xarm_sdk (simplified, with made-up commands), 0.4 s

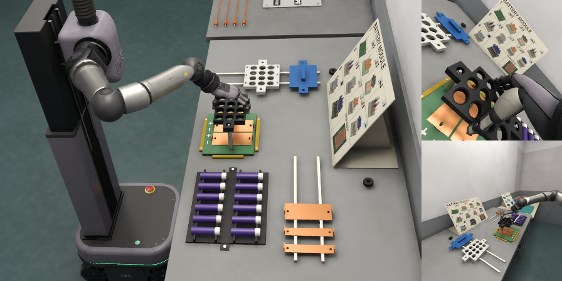R 507 -157 116, 2 11 -99, 100 0 2, 81, tips 13 -15 101, 17 94 102, 3 91 105, -10 92 102. Base. Camera 688 -1571 1263, -14 73 -67, 99 10 -9
arm.set_servo_cartesian([506.9, -156.9, 115.5, 179.1, -6.2, 90.2])
arm.set_gripper_position(850)
arm.move_thumb(13.2, -14.7, 100.9)
arm.move_index(17.5, 93.7, 102.2)
arm.move_middle(3.5, 91.1, 104.6)
arm.move_ring(-10.2, 91.6, 101.5)
base.move(0.0, 0.0, 0.0)

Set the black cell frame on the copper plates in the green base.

arm.set_servo_cartesian([506.7, -157.1, 73.2, 179.2, -6.5, 90.4])
arm.set_gripper_position(839)
arm.move_thumb(11.2, 0.3, 103.9)
arm.move_index(16.5, 81.7, 106.2)
arm.move_middle(3.8, 84.7, 105.8)
arm.move_ring(-9.7, 88.8, 102.4)
base.move(0.0, 0.1, 0.0)
